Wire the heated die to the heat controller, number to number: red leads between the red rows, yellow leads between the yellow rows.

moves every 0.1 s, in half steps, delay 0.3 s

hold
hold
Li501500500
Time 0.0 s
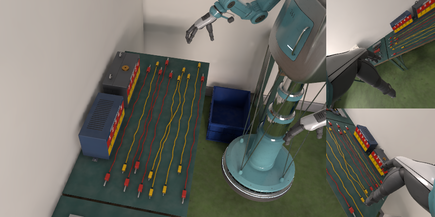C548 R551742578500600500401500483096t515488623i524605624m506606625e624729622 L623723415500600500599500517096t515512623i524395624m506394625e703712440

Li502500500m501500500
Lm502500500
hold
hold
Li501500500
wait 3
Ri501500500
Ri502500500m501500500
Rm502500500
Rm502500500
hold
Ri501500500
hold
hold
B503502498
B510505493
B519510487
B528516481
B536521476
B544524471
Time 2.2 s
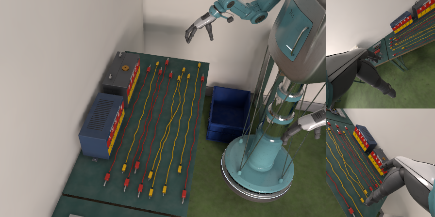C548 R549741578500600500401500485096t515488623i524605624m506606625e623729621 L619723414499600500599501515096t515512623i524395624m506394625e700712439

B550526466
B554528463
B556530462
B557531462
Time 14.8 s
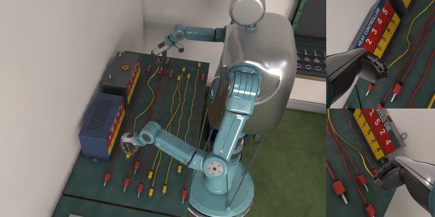C548 R501807614497599513403500477006t516536624i524557626m506558626e597759614 L471807460493599489583499444007t516465625i524442625m507442626e556764414

R484488440498462500500 L506488566500538500500
R482490440498462500500 L506488566502538500500
R482490438500462500500 L506490566502538498500
R482490436500462500500 L504492566500538500500
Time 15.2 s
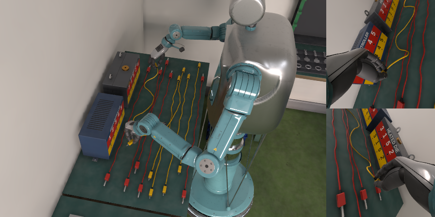C548 R497804601494599511413500451006t516536624i524557626m506558626e592757616 L473804474490599491563500422007t516465625i524442625m507442626e550762415

R480492439498462500500 L504492566500538500500
R481496441498462500500 L504494566500538500500
R478498439500462500500e450506475 L503496567502538500500
R477502441500462500500 L500502565502538500500
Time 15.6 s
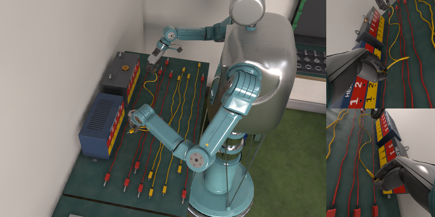C548 R493802587491599509430500428006t516536624i524557626m506558626e583756615 L475802488488599495538499408007t516465625i524442625m507442626e541761420

R475508444500462500500 L498508564500538500500
R471524457500462500500 L490524555500538500500
R468538471500462500500 L482538544500538500500t501488496i499505498m499506497
R473544487500462500500 L479542526500538500500t501487496i499506498m499507497
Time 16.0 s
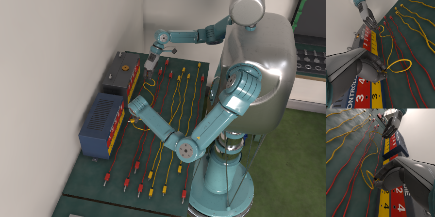C548 R488802574489599506454500411006t516536624i524557626m506558626e573757611 L475802502487599498511500401007t516465625i524442625m507442626e533760429

R479540496500464500500 L480540512500536500500t501486495
R484530503500472500500 L484532503502528500500i498506498
R490520502500480500500 L490522500500520500500m500508497
R494510501 L494510499t500488496m500507497
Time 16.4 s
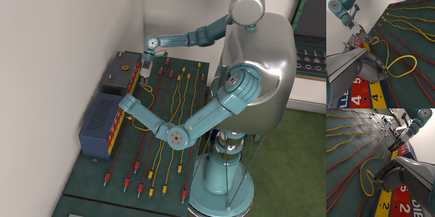C548 R482810569488599503480500402006t516536624i524557626m506558626e560755604 L471809511488599501482499402007t516464624i524443625m506442626e525757440

Lt500491497i499505498m500506497
hold
L500500500500500500500t500490497
hold
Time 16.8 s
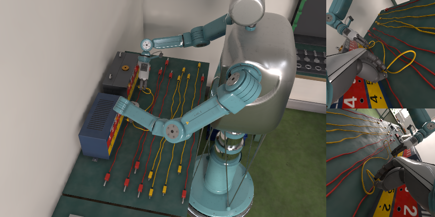C548 R480813569488599501492500400006t516536624i524557626m506558626e554753600 L469813511488599503470499404007t516464624i523442625m507442626e521754446

hold
R498502502499496496500 L498500500500504502500
R494502501499492492500 L496500501501506504500
R490502500 L490500502501506504500
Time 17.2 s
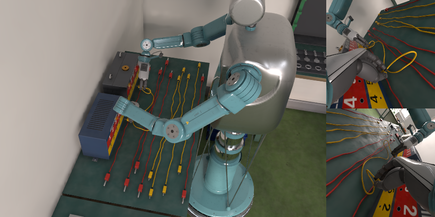C548 R480813569488599501492500400006t516536624i524557626m506558626e554753600 L469813511488599503470499404007t516465624i523443625m507443626e521754446

R488500502500496498500 L486500503
R488500502 L487500505
R486500503i498493497m500493497 L489500504
hold
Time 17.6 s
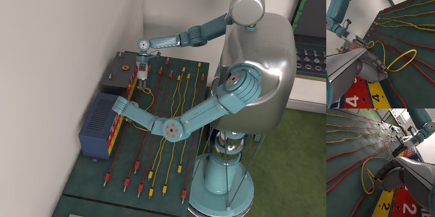C548 R479814570491600500496500400006t516536624i524557626m506558626e550751598 L468813511486599504467499406007t515465624i523443625m507443626e520753447

hold
Lt500488497
Rt500512496m500494497 Lt500487496m499506497
Rt500518494i498490496m499491496 Lt501482494i499508498m499509496
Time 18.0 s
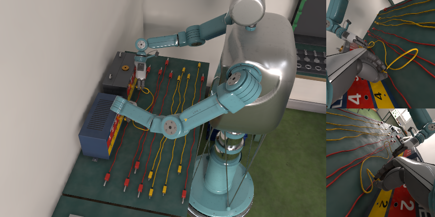C548 R477814570491600500497499400006t516536624i524557625m506558626e547749596 L466813512486599504467499406007t516465624i524442625m507443625e518752449

R498498500500498498500t502531486i497484493m499485492 L498500498500502500500t503469485i497516494m499516492
R498498502499498496500t505543475i495477489m498478488 Lt505457475i496523490m498522487
R491500504t506543474m498478487 L492500500500502502500t504461478i496520490m498521488
R483500505t506543474m497477487 L482500499t505458475i496523489m497523487
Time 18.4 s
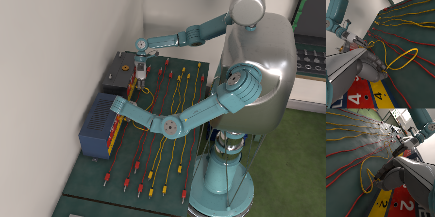C548 R477814570491600500497500400006t516536624i524557625m506558626e547750596 L466813512486599504467499406006t516464624i524442625m506442626e518752449

R475500509t505543473 L473498497m498523486
R472500512500502502500 L471500497500498502500i498524488
R473502509 L472500501501496504500t505458474i494523489m499524486
R471502510t504543474m497475485 L470500502
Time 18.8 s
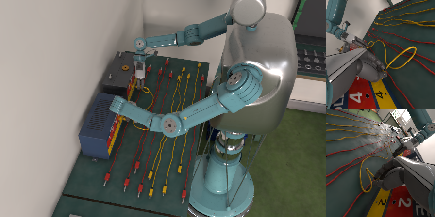C548 R476813571493600500497499400004t517538624i526556625m507558626e544748595 L465813512486599504465499406004t516462624i523442626m505442626e517751450

hold
hold
R485504507 L484502501500500502500
R491504504497498494500i492474488m497473484 L490502500
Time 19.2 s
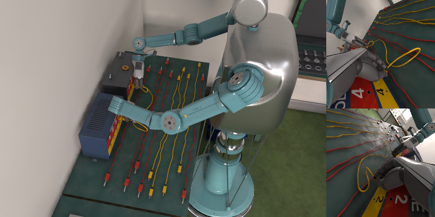C548 R474813571491600501496500400004t518540623i527558626m507560627e542746593 L463813511486599505466499406004t518461624i527442626m507441626e516749453

R494504503 L494502501500500500500
R496504501497498494500 L498502500
R496504501
hold
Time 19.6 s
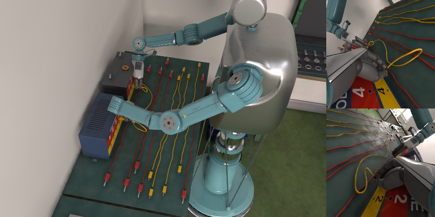C548 R474813571491600501497501400004t518541623i525559626m507560627e542746594 L463813512485599505466500406004t518461624i527443625m507441626e516749452

hold
Rt505540476i495474488 Lt504458475m498525485
Rt503530484i496480491m498479488 Lt502468484i493517493m498518490
Rt500508496i499494497m499493495 Lt499490496i496505498m499505496
Rt498492501i500503499m499503498 Lt498507500i499495499m502496498
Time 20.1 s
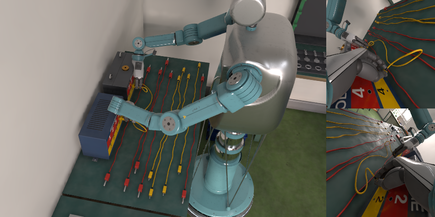C548 R474813571492600501497500400004t517541623i524559626m507560628e543746594 L463813512485599505466499406004t517461624i527443625m507441626e516749452

Rt498489501i500504499m498503498 Lt499509500i500494499m506494499
Rt498488501i499504499m499503498 Lt499510501i499494500m503495500
Rt499494500 Lt499505501
Rt500499500m500501500 Lm500499500
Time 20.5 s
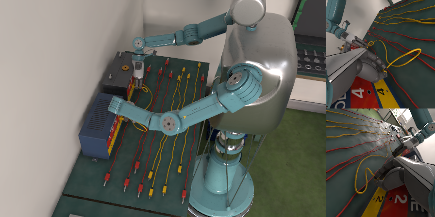C548 R474813571491600501497501400010t517537624i525562626m507563626e543746594 L463813512486599505465499406010t516464624i525439625m505439625e516750452

Lt500499500i500501500m500501500
Ri500499500m500499500
R504504499m500499500 L502500502
R508496499497500496500 L506492501500498500500
R512486498498504498500i500499500 L510482498500494502500
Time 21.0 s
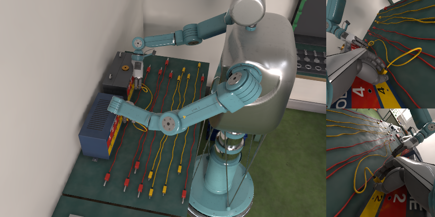C548 R474813571491600501497500400020t515529624i524565625m506565625e542746594 L463813512485599505466499406020t515471624i524435625m507436625e516749452

R518470499498514502500 L515468495501486504500
R526460497501524506500 L523458494501478508500
R536456499502532510500 L534454487504470509500
R546456506500536512500 L543456478506466511500
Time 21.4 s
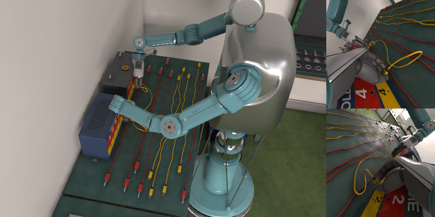C548 R475811571491600500494500400019t515529624i524564625m506564625e544748596 L464810511484599504469499405019t515470624i524436625m507436625e518751449

R554466514498536513500 L546466465506466511500
R559478521498538513500 L546480455506466509500
R560490527498538511500 L539490446507466507500e574522439
R557496534496536511500 L533496441507466507500
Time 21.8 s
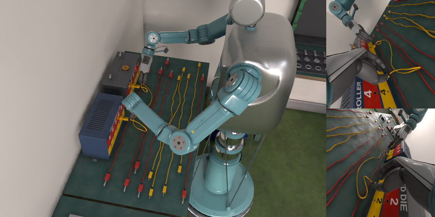C548 R483801572484599505470500405019t515529624i524564625m506564625e561754606 L471801507476597502491500400019t515470624i524436625m507436625e526757435

R554498539496536511500 L528500436507466507500
R555500541496538509500 L524502434509466504500
R555502541495538505500 L522502435509464502500
R553504541495538505500 L520502435506464501500
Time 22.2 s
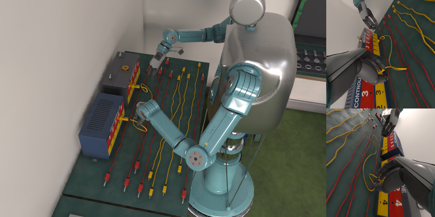C548 R495799579478597508445494416019t515529624i524564625m506564625e583757614 L479799495470595500516506401019t515470624i524436625m507436625e542762421

R551504543494538503500 L520502433506464499500
R551504543494538501500 L518504433506466499500
R551504543494538499500 L518506433506466497500
R549506544496538499500e569506465 L518506433505464495500
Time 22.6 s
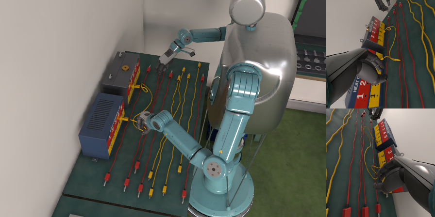C548 R507799587476596511424488436019t515529624i524564625m506564625e602756617 L484799481469595498541512410019t515470624i524436625m507436625e557762411

R549508544495538497500 L516506434505464493500e560500497
R549508544495540495500 L516508434504464491500e555500500
R549510544495538493500 L516512434504466491500e549498501
R547514542495538493500 L516514434502466491500
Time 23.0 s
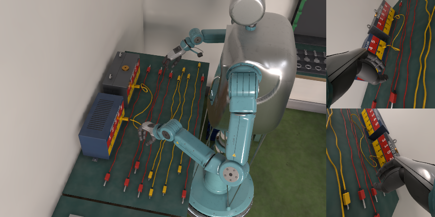C548 R518800597479597513409486460019t515529624i524564625m506564625e618755613 L488800466473596495564514424019t515470624i524436625m507436625e571761406

R546522540496538491500 L514520436502466489500
R544528538496538491500 L513526440502466487500
R533532532498538490500 L511532451499466486500
R525532524498536488500 L509532464497466486500
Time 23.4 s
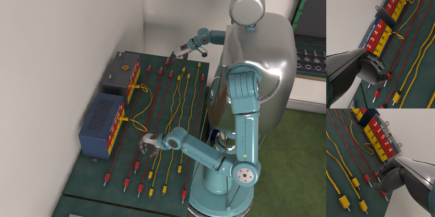C548 R529803606488598513401489488019t515529624i524564625m506564625e629756604 L492803452481598492582511444019t515470624i524436625m507436625e582760406

R515526515498532488500 L503526475498470488500
R510518510498526490500 L501518485499476492500
R503508506499516496500 L500510492499486496500
hold
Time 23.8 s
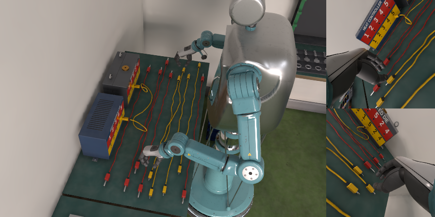C548 R536809612499599512401497516019t515529624i524564625m506564625e632760593 L495809442493599489594503466019t515470624i524436625m507436625e587762410

hold
hold
R500514500 L498514502
R500530500502498500500 L496528503
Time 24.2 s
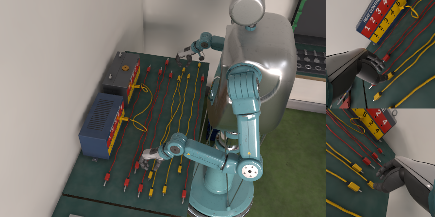C548 R537811614503599511403500525019t515529624i524564625m506564625e630763589 L495811440497599489597500474019t515470624i524436625m507436625e587765414

R500538500 L498536500
R500538498 L498538500500498500500
R500530500 L498532500
R500522500 L500522500
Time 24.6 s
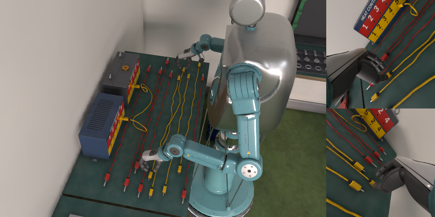C548 R537815614503599512403500525019t515529624i524564625m506564625e630763588 L494815441497599488597500474019t515470624i524436625m507436625e587765415

L500510500
hold
R500502500
Rt500503500i500498500m500498500 Lt500497500i500502500m500503500
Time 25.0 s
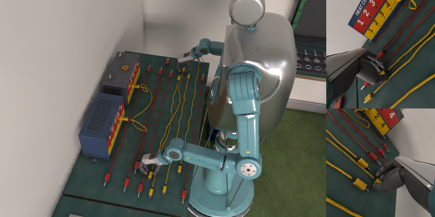C548 R537821613503599512403500525019t515529624i524564625m506564625e629764587 L494821441497599488597500475019t515471624i524436625m507436625e587766417

Rt500505500i500496500m500495500 Lt500495500i500505500m500505500
Rt500505500 Lm500505500
R502502500500500498500t500505500i500496500m500495500 Lt501494500i500505500m500505500
Rt500505500i500496500m500495500 Lt501498499i500505500m500505500
Rt499500500i500495500m500500499 Li500505500m500505500
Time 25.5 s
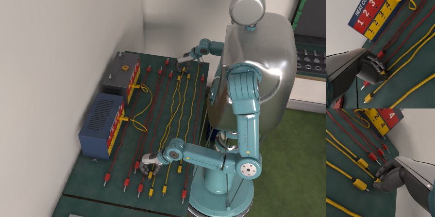C548 R537821614503599512403500525013t515533625i524562625m506561625e629764587 L494821441497599488597500475015t515470625i524439625m507440625e587766417

Ri500495500m500501499 Li500505500m500501500
Rt500503499i500499500m500498499 L500504500i500505500m500499500
Rt501509498i499499499m500495499 Lt500498500i500506500
Rt502514496i499496498m500493498 Lt501494499i499502499m499504499
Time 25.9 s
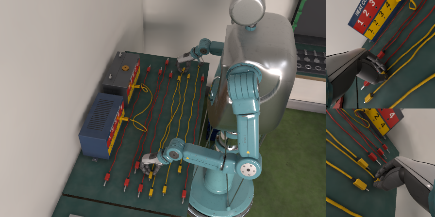C548 R537821613503599512403500525010t515534625i524558626m506559625e629764587 L494821441497599488597500475010t515470625i524445626m507445626e587766417

Rt502516495i499494498m499492497 Lt501488497i498504497m499507497
Lt502483496i498506497m499509497
Rt501514495
hold
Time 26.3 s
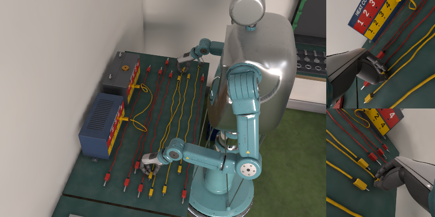C548 R537821613503599512403500525007t516536625i524558625m507559625e629764587 L494821441497599488597500475009t514470625i524448626m506445625e587766417

Li498507498
L500502500t502483495m500508496
R500502500 L500498500500502500500
R500494498500496500500 L498490502500504500500
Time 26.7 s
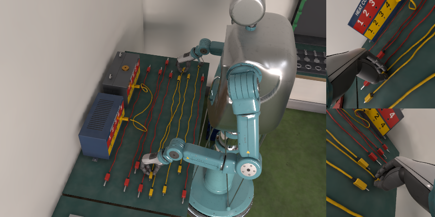C548 R537821613503599512403500525006t516536624i524558625m506558626e629764587 L494821441497599488597500475007t515469625i524448625m506447626e587766417

R499484496500490500500 L499480506500510500500
R497470493500478500500 L502466510500520500500
R494460489500468500500 L501458516500530500500
R487456484500464500500 L497456527500534500500
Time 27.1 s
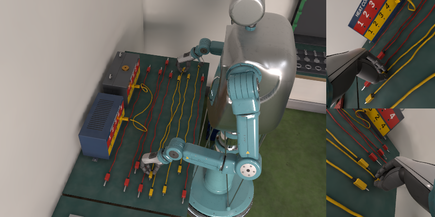C548 R537820613503599512403500523006t516537624i524558626m506559626e629764587 L494819441497599488596499473006t515469625i523448626m507447626e587766417

R478458480500464500500 L491460538500534500500
R467464478500464500500 L487468547502534500500
R461472477498462500500 L483476552502534500500
R455478478498462498500 L480480555500534500500
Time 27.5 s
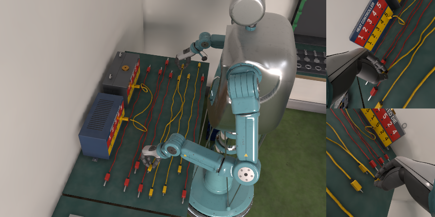C548 R535812610500599513400500500006t516537624i524558626m506559626e630759598 L494810446494599489588500453006t515469625i523448626m507447626e583762408

R453482478500464498500 L480484557500534500500
R453484478500464500500 L480486557500532500500
R453486478498464500500 L480488557502534500500
R451488479498464500500 L478490555502534500500
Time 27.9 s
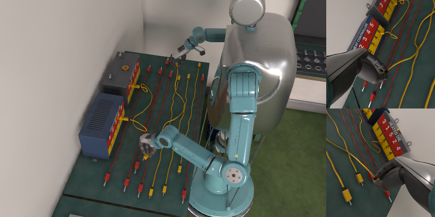C548 R526806605497599512404501472006t516537624i524558626m506559626e623754611 L490805457492599490573500432006t515469625i523448626m507447626e572760405

R449490479500464500500 L478490555500534500500e446504525
R449490479500462500500 L478490557500534500500
R451492479498462500500 L478492557502534500500
R451494479498464500500 L478494557502534500500
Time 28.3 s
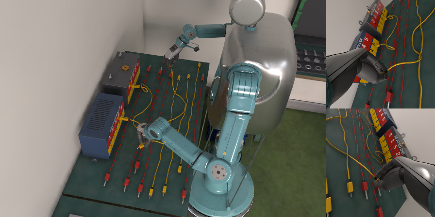C548 R516803601494599511415501447006t516537624i524558626m506559626e610752619 L485803469490599493554499416006t515469625i523448626m507447626e559760407

R449496479498464500500 L478496557500534500500
R447498480500464500500 L476496557500534500500
R448502481500464500500 L474500556502532500500
R450508483500464500500 L473506552502532500500
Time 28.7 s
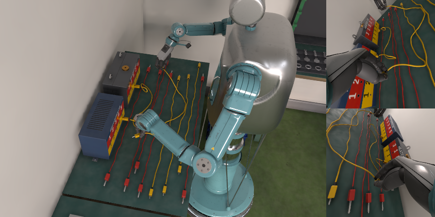C548 R505802596492599509433501426006t516537624i524558626m506559626e595752622 L481801482489599496531500405006t515469625i523448626m507447626e547761414

R453516487500464500500 L473512550500534500500
R458528492500462502500 L471524540500534500500
R463538497500462502500 L469538530500534500500
R472538501500464500500 L473542517500534500500
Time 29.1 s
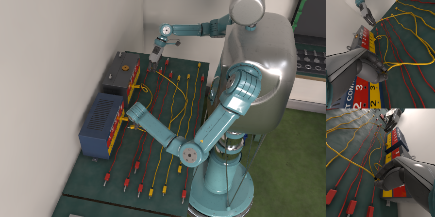C548 R494803592490599506455501411006t516537624i524558626m506559626e579752618 L475802494488599499506500400006t515469625i523448626m507447626e535759424

R480534504500466500500 L479538508500532502500
R489526504500472500500 L486528503500524502500
R492518501500482500500 L490518500500516500500
L496510499500508500500
